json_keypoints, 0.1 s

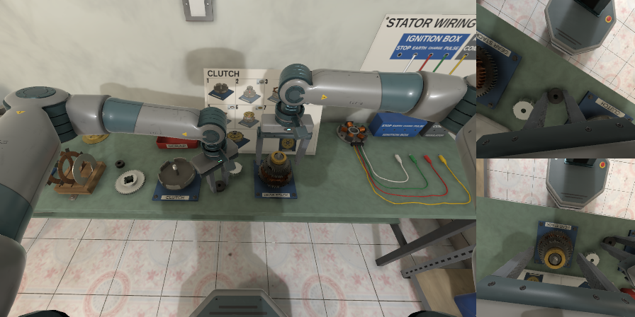R 542 -125 864, 0 0 -100, 2 100 0, 110. L 506 63 778, 0 0 -100, -63 78 0, 38. Base. Head 0 50. Camera 133 -1 1364, 64 0 -77, 0 -100 0
{"right": {"points": [542.2, -124.5, 984.2, 540.8, -189.7, 864.3, 543.2, -59.7, 864.1]}, "left": {"points": [506.7, 63.2, 898.3, 487.9, 86.0, 778.4, 524.6, 40.9, 778.2]}, "base": [0.0, 0.0, 0.000], "head": [0.001, 0.872]}

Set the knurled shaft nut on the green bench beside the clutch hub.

{"right": {"points": [541.7, -125.2, 967.4, 540.7, -189.9, 847.2, 543.1, -59.9, 847.6]}, "left": {"points": [507.5, 63.5, 896.6, 500.8, 71.4, 776.7, 513.5, 55.8, 776.6]}, "head": [0.001, 0.870]}
